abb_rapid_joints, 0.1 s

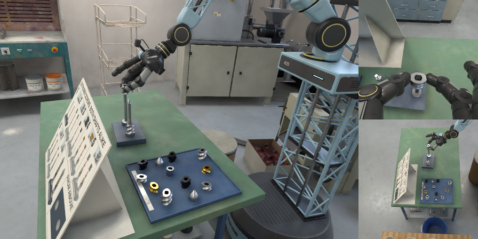R joints 20 44 21 107 -4 -16 74, 905 -1 198, 74 14 -66, 18 -98 0, 24, tips 0 -25 175, 30 94 177, 0 23 178, -30 95 176. Torso joints 631. Camera 948 927 532, -24 -86 -46, -97 24 6
MoveAbsJ [19.5,44.1,20.9,107.0,-4.1,-16.1,73.7], vmax, fine, tool0;
g_MoveTo 24.5;
Set_thumb [0.0,-25.2,175.2];
Set_index [30.3,94.0,176.6];
Set_middle [0.0,22.6,177.5];
Set_ring [-30.3,94.9,176.4];
Set_torso [630.9];

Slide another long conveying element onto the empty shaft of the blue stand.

MoveAbsJ [19.3,45.2,20.6,106.8,-4.1,-17.0,73.5], vmax, fine, tool0;
g_MoveTo 9.3;
Set_thumb [0.0,-14.3,171.2];
Set_middle [0.0,6.5,171.5];
Set_ring [-30.3,94.9,175.7];
